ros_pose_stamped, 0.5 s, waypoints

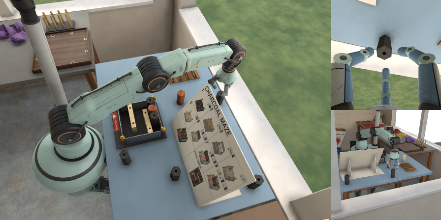R 671 105 115, 6 1 -100, 25 97 2, 55, tips 0 -36 146, 31 18 147, -31 18 147. Base. Camera 225 -464 932, 14 53 -84, 97 -24 1
pose: {position: {x: 0.6714, y: 0.1049, z: 0.1155}, orientation: {x: 0.127, y: 0.991, z: 0.008, w: 0.029}}
gripper: {position: 0.0553}
thumb: {thumb_x: 0.0000, thumb_y: -0.0357, thumb_z: 0.1464}
index: {index_x: 0.0308, index_y: 0.0181, index_z: 0.1468}
middle: {middle_x: -0.0308, middle_y: 0.0177, middle_z: 0.1466}
base: {forward: 0.0000, left: 0.0000, turn_left: 0.000}

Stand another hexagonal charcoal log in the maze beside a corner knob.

pose: {position: {x: 0.6708, y: 0.1054, z: 0.0723}, orientation: {x: 0.126, y: 0.992, z: 0.007, w: 0.029}}
gripper: {position: 0.0552}
thumb: {thumb_x: 0.0000, thumb_y: -0.0358, thumb_z: 0.1463}
index: {index_x: 0.0308, index_y: 0.0176, index_z: 0.1467}
middle: {middle_x: -0.0309, middle_y: 0.0177, middle_z: 0.1465}
base: {forward: 0.0000, left: -0.0002, turn_left: 0.000}
